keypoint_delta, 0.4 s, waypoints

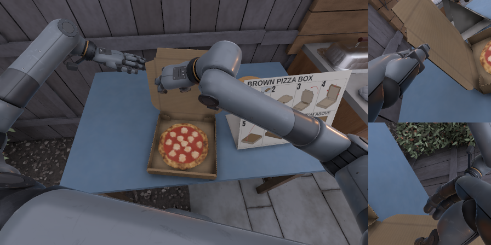R -34 384 392, -6 85 53, -100 -9 2, 40, tips 17 18 124, 26 75 124, 6 75 125, -13 40 67. L -235 440 510, 17 98 4, -94 17 -28, 28, tips 58 -103 74, 33 -143 96, 6 -153 101, -22 -144 97. Base. Head 12 56. Camera 1458, 0 83 56, 100 0 0

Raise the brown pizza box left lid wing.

R500471500504500500495499500t500500500i500500500m500500500r500500500 L500499499504500502495502499t501500500i500501500m500499500r500500500 B500500500
